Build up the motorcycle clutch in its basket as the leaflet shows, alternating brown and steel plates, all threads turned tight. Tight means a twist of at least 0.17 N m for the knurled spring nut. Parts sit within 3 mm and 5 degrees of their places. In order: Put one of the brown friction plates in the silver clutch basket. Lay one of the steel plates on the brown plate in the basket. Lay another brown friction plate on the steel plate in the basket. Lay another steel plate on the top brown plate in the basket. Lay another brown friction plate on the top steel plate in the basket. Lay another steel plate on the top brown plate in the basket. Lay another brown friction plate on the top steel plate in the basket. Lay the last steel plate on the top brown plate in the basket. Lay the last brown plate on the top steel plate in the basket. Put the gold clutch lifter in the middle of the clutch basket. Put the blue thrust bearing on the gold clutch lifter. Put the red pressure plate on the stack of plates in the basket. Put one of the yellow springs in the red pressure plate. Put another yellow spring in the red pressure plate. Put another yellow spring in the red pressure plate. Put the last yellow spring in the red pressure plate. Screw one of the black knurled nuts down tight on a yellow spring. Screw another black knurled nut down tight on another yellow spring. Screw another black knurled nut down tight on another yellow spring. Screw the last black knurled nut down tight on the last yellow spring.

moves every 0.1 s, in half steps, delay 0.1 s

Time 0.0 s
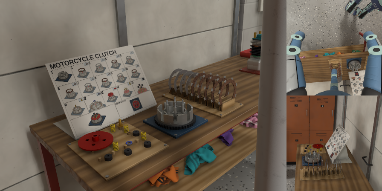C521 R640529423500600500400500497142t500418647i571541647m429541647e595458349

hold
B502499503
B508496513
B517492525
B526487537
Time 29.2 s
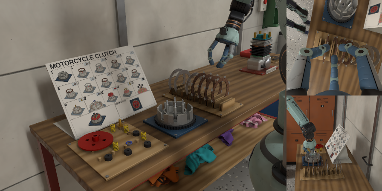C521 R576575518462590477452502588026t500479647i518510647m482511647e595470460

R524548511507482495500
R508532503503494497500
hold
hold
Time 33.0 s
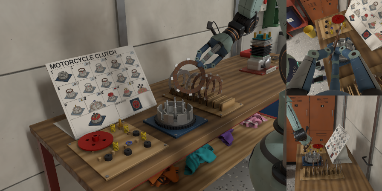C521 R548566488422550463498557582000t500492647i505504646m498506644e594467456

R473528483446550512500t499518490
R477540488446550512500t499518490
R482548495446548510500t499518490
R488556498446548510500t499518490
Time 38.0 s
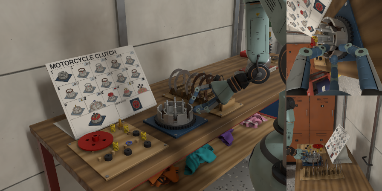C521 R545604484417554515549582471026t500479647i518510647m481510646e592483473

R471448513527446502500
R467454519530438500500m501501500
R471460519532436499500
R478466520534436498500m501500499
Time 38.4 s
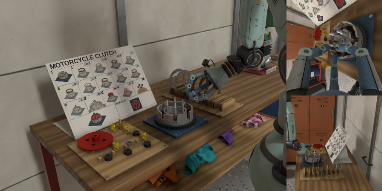C521 R539592486416554495553584504026t500479647i518510647m481510647e590475465

R484472524533436497500
R490478528533436495500
R495484533534438492500
R499490538535438489500
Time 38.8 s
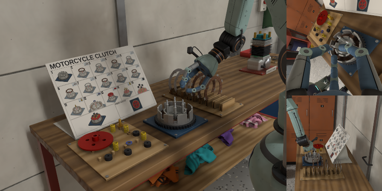C521 R536586489424559472545578544026t500479647i518510647m482510646e586474463

R504496544535438489500
R506502554534440488500
R507506562537442484500
R509506572539442483500
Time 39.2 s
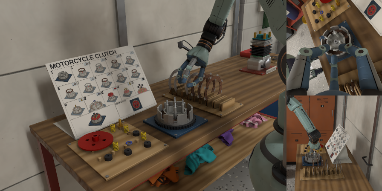C521 R537585500450575458516556581025t500479647i518510647m482510646e581477465

R509506581539442483500
R506506591540444481500
R505504598541446478500
R503500603542446475500
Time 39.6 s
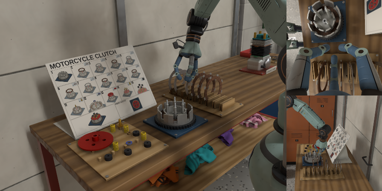C521 R540587518478592466482530594026t500479647i518510647m482510646e575482468

R498494607543448473500
R494486612545452472500
R491484606542456475500
R491496580533466481500
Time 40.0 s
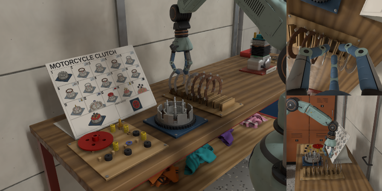C521 R540586542505600493450508586026t500479647i518510647m482510646e568489471

R496510552522480486500
R499512522510492493500
R499504507
hold
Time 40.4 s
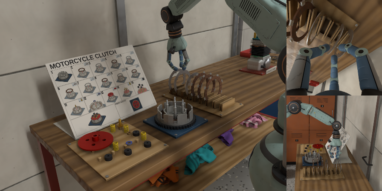C521 R539586555515598512436501577026t500479647i518510647m482510646e564493473

hold
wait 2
R502502499
hold
R502500499
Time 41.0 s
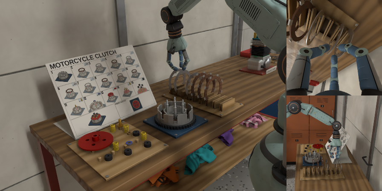C521 R539586555515598512436500577026t500479647i518510647m482510646e564493473

hold
hold
hold
R499512503500498500500t500505500i496498500m504498500
R500524504
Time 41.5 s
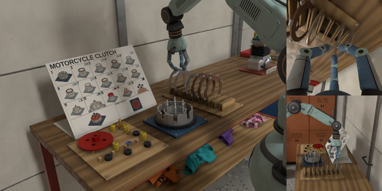C521 R540586555515598512436500577025t500479647i518510647m482510646e564493473

R502524504t500505500i496497500
R503518501t500505500i495497500m504498500
R502510499t500505500m504498500
Rt500505500i495497500m504498500
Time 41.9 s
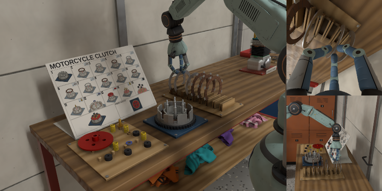C521 R540591555515598512435500576015t500485647i514508647m486508646e564495474

Rt500505500i495497500m504497500
Rt500505500i495497500m504497500
Rt500501500i495497500m504497500
Rt500502499i498498499m501499500
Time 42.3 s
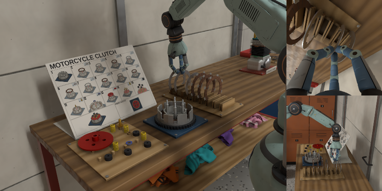C521 R540591555515598512435500576005t500490647i509506647m490506647e564495474

Rt500508496i492494494m507495495
Rt500514493i486491490m513492491
Rt500517490i483488487m517490488
Rm515490489
Rm515489489
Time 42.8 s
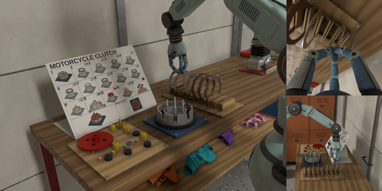C521 R540591555515598512435500576000t500492647i505505646m493505645e564495474

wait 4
R498498501i485487488
hold
hold
hold
R500472500t500516491i486487489m514488490
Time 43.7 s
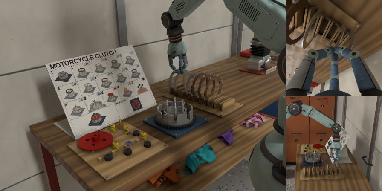C521 R540591555515598512435500576000t500492646i505504646m494504645e564495474

R501444497
R506420484
R512410467
R516402447502500499500i483489487m516490488
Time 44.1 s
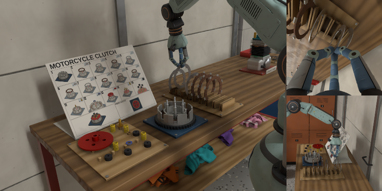C521 R540583555514598512435500576000t500492647i505504646m494504645e565490471

R520406430500500500500
R522424414489508505500
R521452402478516509500
R517496397463528516500
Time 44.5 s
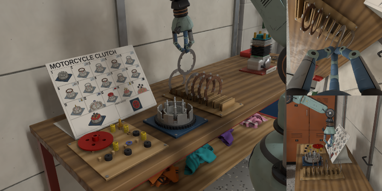C521 R544563542514598512436499577000t500492647i505504646m494504645e571474457

R511530393452536521500
R504542394447542523500
R499538396447546523500
R495528402449548522500
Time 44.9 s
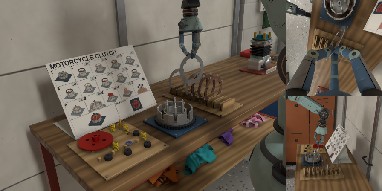C521 R546564516497598478456519588000t500492647i505504646m494504645e576469454

R489522404449548524500
R485514415451550523500
R484510427452552521500
R481510436454554520500
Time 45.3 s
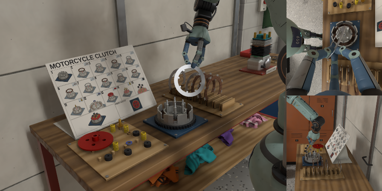C521 R544568497473584453480542588000t500492647i505504646m494504645e581468455

R480512448457554521500
R481512460458556518500
R485514470458558518500
R488520481460558517500
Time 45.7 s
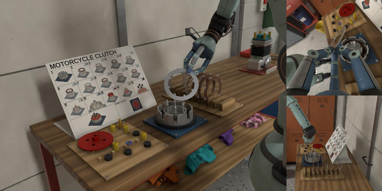C521 R539570483441561447505569573000t500492647i505504646m494504645e585469457

R492526491461558515500
R500530500464558511500
R505536507465560511500
R514542512465562511500
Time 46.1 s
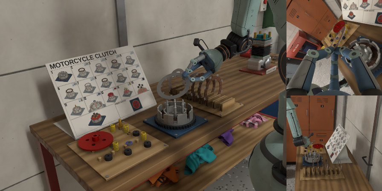C521 R536574480415538464522588542000t500492647i505504646m494504645e590473463

R518546516467562510500
R518540516475548507500
R514532512482536503500
R507516506490520502500
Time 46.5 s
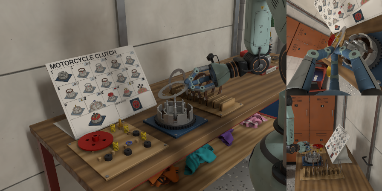C521 R539584485403526501526596505000t500492647i505504646m494504645e594481472

hold
hold
R498516501499500498500
R496534500500500496500
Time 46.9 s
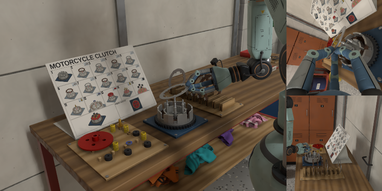C521 R540586486404526508525597498000t500492647i505504646m494504645e595483473

R496544500
R497548499
R500546500500502500500
R500542500
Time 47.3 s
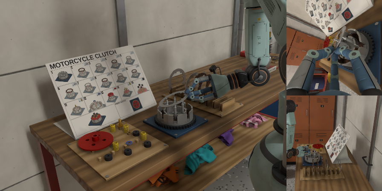C521 R539595486404527508527596498000t500492647i505504646m494504645e594490479

R500532500
R503522501
hold
R502502499
